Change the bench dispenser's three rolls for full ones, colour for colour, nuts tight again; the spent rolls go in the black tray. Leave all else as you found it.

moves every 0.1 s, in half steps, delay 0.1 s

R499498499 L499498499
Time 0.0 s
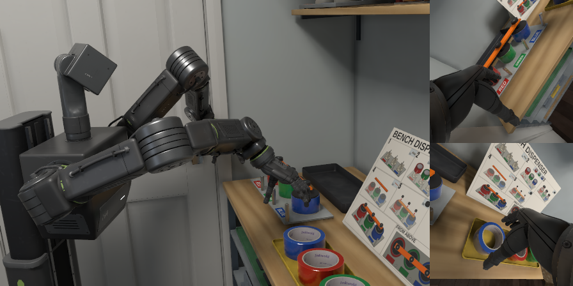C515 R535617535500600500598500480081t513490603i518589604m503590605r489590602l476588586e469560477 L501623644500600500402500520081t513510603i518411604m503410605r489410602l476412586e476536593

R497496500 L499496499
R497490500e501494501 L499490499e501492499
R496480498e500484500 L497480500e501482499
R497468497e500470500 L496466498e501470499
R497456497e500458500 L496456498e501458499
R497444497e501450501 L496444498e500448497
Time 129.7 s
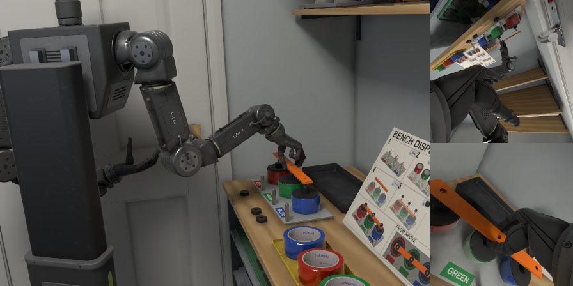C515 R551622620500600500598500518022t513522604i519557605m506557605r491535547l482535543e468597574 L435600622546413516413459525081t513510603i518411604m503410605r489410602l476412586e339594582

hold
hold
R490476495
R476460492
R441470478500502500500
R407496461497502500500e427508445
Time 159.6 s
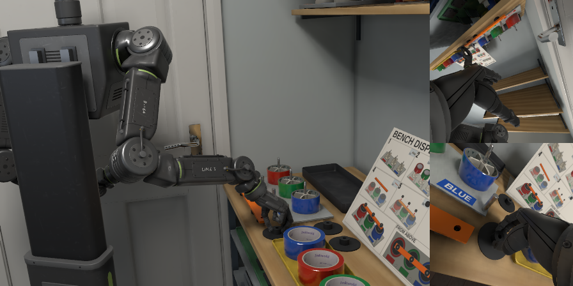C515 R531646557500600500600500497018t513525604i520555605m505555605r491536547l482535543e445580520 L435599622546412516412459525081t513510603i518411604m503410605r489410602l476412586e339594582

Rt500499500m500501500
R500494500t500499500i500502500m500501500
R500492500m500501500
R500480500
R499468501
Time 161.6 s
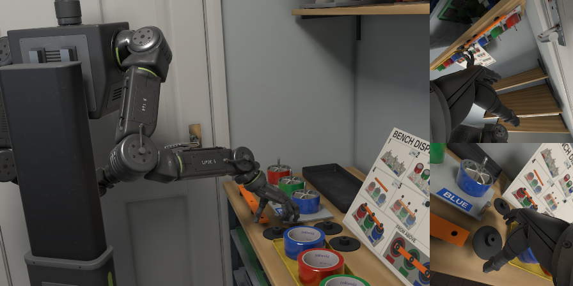C515 R531639557500600500600500497081t511480598i518601596m504596600r488566597l478546583e446577518 L435599622546412516412459525081t513510603i518411604m503410605r489410602l476412586e339594582

Rt501493493m499510493r501529490l498544483
Rr501513493l500516486
R499494501t501502502i500496503m500497503r501499502l503495504
R500472503t500508507i500491507m500490508r500490508l502490510
R503444506t500511509i500487509m500488509r500488509l501495505
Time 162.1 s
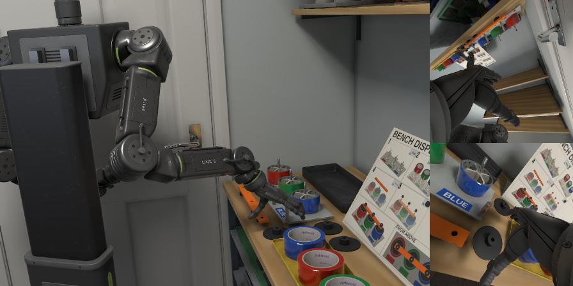C515 R531639557500600500600500497081t513470590i517608592m503608593r489607591l476599577e445577518 L435599622546412516412459525081t513510603i518411604m503410605r489410602l476412586e339594582

R515416519500496500500t500511507i500488508m500489507l500496503
R528400537500490500500t500507504i500495503m500495503r500495503
R542408557500478500500t500505503i500496503m500496503r500497502
R555426574500464500500t500500501i500499500m500499500
R567450591500454500500t500501500i500494502m500496501e622484494
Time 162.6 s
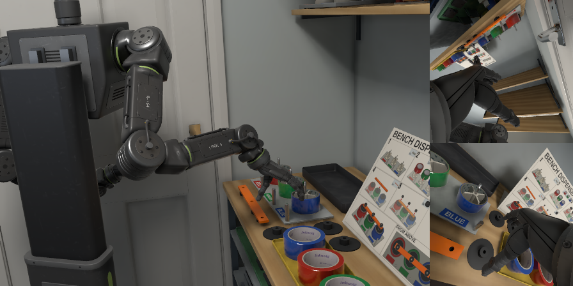C515 R535624562500600500600500503081t512483600i517596600m503596602r489596599l476593582e451575515 L434599622546412516412459525081t513510603i518411604m503410605r489410602l476412586e339594582

R576468604500448500500t500498499i500499501m500499500e636486506
R580480608500448500500t500502501e639486518
R579486607501452499500m500501500e633486530
R570488593501458499500e615484533
R558492577501464499500
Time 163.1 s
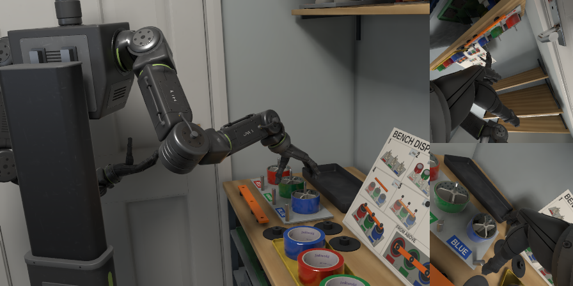C515 R549619581499600500594501535081t512484600i517594602m503594602r489595599l476593582e475573516 L435600622546413516413459525081t513510603i518411604m503410605r489410602l476412586e339594582

R539500554501476499500
R521508532501486499500
R508510514
hold
hold
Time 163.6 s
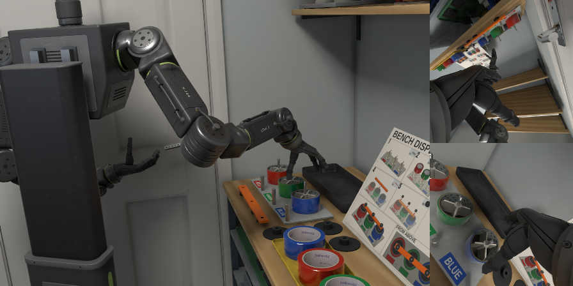C515 R556619590500600500588500547081t512484601i517594602m503594602r489595599l476593582e487571520 L435600622546413516413459525081t513510603i518411604m503410605r489410602l476412586e339594582

hold
R499520501
R500540503
R500560503
R500570503
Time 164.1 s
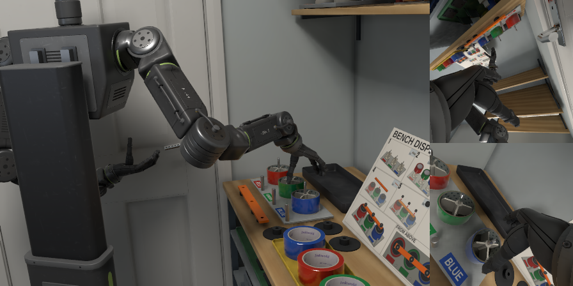C515 R556623590500600500588500547081t512484601i517594602m503594602r489595599l476593582e487572521 L435600622546413516413459525081t513510603i518411604m503410605r489410602l476412586e339594582

R499570501
R497564500
R497550500
R497534500
R499520501
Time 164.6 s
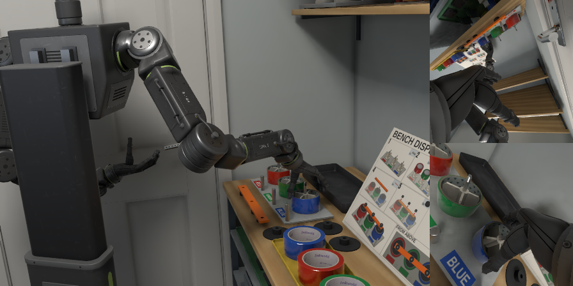C515 R556635590500600500588500547081t513484601i517594602m503594602r489595599l476593582e485576525 L435600622546413516413459525081t513510603i518411604m503410605r489410602l476412586e339594582

hold
hold
Rt500504502i500495503m500498502r500497502l500497502
Rt500509504i500490504m500493503r500491503l500493505
Rt500513503i500487503m500488502r500487502l500490506
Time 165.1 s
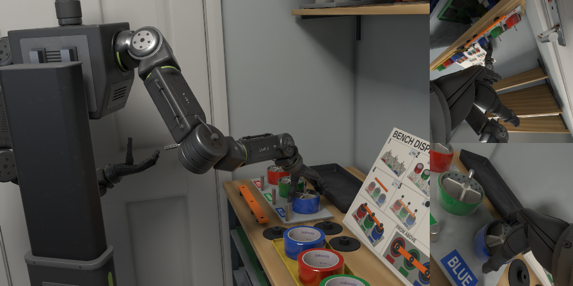C515 R556637590500600500588500547081t512486602i517592603m503594603r489594600l476591583e485577526 L435600622546413516413459525081t513510603i518411604m503410605r489410602l476412586e339594582

Rt500509502i500493501m500493501r500492501l500494504
Rt500504501i500501499m500502499r500499500l500499501
Rt500509503i500499501m500503500
Rt500516503i500495502m500500501
Rm500498501
